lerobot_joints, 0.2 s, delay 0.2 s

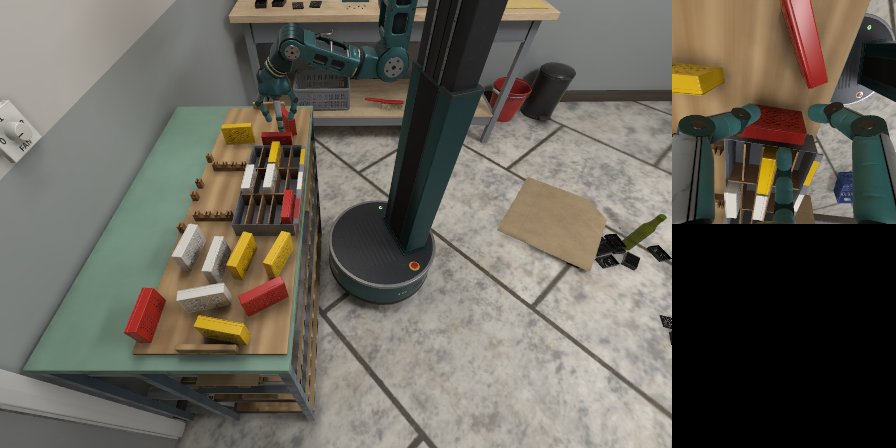R joints 10 -6 117 -18 -75 -153, 390 -87 953, 1 0 -100, -79 61 -1, 59, tips 0 -38 153, 33 19 152, -33 19 152. Torso joints 832. Base. Camera 495 778 1505, -19 -59 -78, -95 32 -1
{"j1.pos": 10.0, "j2.pos": -6.0, "j3.pos": 117.0, "j4.pos": -17.9, "j5.pos": -74.6, "j6.pos": -152.9, "grip.pos": 40, "thumb_x.pos": 0.0, "thumb_y.pos": -37.5, "thumb_z.pos": 152.9, "index_x.pos": 32.7, "index_y.pos": 18.9, "index_z.pos": 152.4, "middle_x.pos": -32.8, "middle_y.pos": 18.9, "middle_z.pos": 152.3, "t1.pos": 831.6, "forward.pos": 0.0, "left.pos": 0.0, "turn_left.pos": 0.0}

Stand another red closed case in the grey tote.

{"j1.pos": 24.4, "j2.pos": -5.6, "j3.pos": 115.1, "j4.pos": -14.6, "j5.pos": -72.0, "j6.pos": -158.2, "grip.pos": 40, "thumb_x.pos": 0.0, "thumb_y.pos": -37.5, "thumb_z.pos": 152.9, "index_x.pos": 32.7, "index_y.pos": 19.1, "index_z.pos": 152.3, "middle_x.pos": -32.8, "middle_y.pos": 19.2, "middle_z.pos": 152.3, "t1.pos": 831.6, "forward.pos": 0.0, "left.pos": 0.0, "turn_left.pos": 0.0}
